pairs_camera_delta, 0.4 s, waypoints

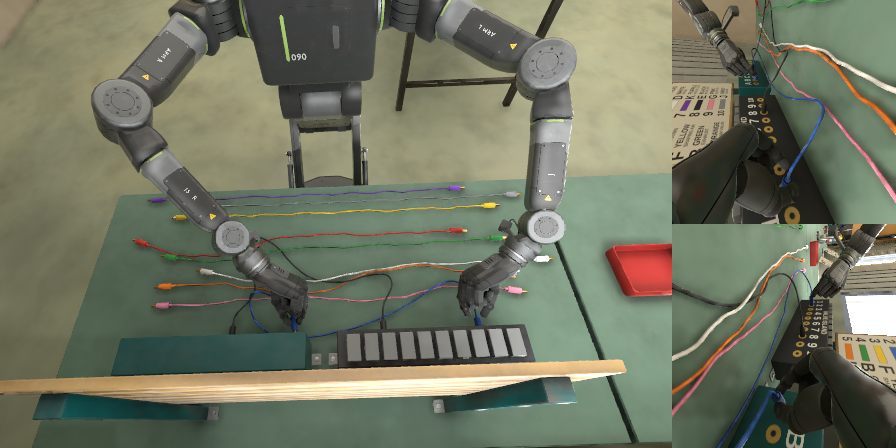R -94 209 744, 7 97 24, 100 -6 -2, 0, tips 12 37 124, 19 59 126, 6 45 63, -10 43 56, -22 42 51. L 305 190 745, 1 97 24, 100 -1 0, 9, tips 15 -29 124, 15 -64 125, 7 -43 74, -10 -40 66, -21 -39 60. Base. Camera 809, -3 -50 -87

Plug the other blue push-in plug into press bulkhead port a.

R: position x=-1 y=-7 z=-3 rotation rx=-0.1 ry=+0.0 rz=-0.1 thumb thumb_x=+6 thumb_y=+10 thumb_z=-3 index index_x=-1 index_y=-10 index_z=-3 middle middle_x=+0 middle_y=+0 middle_z=-1 ring ring_x=+0 ring_y=+0 ring_z=+0 little little_x=+1 little_y=-1 little_z=+0 | L: position x=+0 y=-1 z=+0 rotation rx=-0.1 ry=+0.0 rz=+0.0 grip=-1 thumb thumb_x=+0 thumb_y=+1 thumb_z=+0 index index_x=-1 index_y=-1 index_z=+0 middle middle_x=+0 middle_y=+0 middle_z=+0 ring ring_x=+0 ring_y=+0 ring_z=-1 little little_x=+0 little_y=+0 little_z=+0 | base forward=+0 left=+0 turn_left=+0.0
